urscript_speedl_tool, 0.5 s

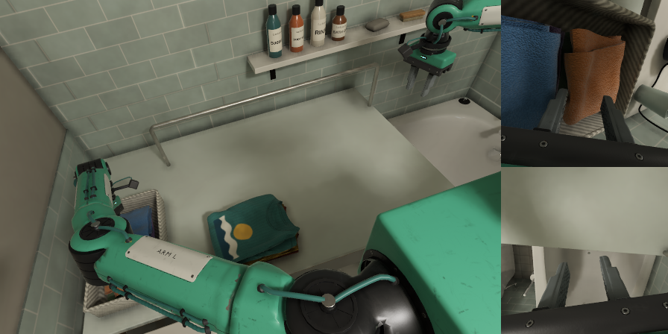R 425 534 732, 0 100 1, -52 -1 85, 39. L -483 722 407, 19 78 -60, 22 -63 -75, 43. Base. Camera 820, -10 74 67, 99 13 0

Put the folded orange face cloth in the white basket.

speedl(in_tool([0.000, -0.001, 0.000, 0.00, 0.00, 0.00]), a=5) # right
rq_move(165) # right
speedl(in_tool([0.022, 0.037, -0.049, 0.46, -0.01, -0.01]), a=5) # left
rq_move(131) # left
set_base([0.000, 0.000, 0.000])
